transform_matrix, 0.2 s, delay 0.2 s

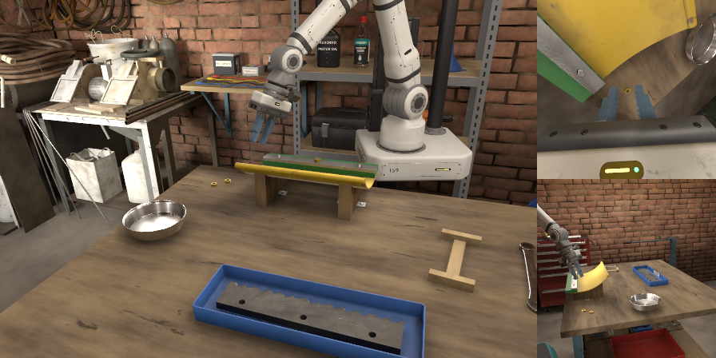R 341 -462 146, 23 -36 -90, 61 -67 42, 25. Base. Camera 1416 -352 529, -90 -7 -43, -6 100 -4
matrix: 0.759 0.610 0.226 0.341 0.647 -0.671 -0.362 -0.462 -0.069 0.421 -0.904 0.146; gripper: 0.025
base: 0.000 0.000 0.000

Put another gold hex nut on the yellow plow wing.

matrix: 0.622 0.772 0.127 0.325 0.772 -0.578 -0.265 -0.541 -0.131 0.263 -0.956 0.122
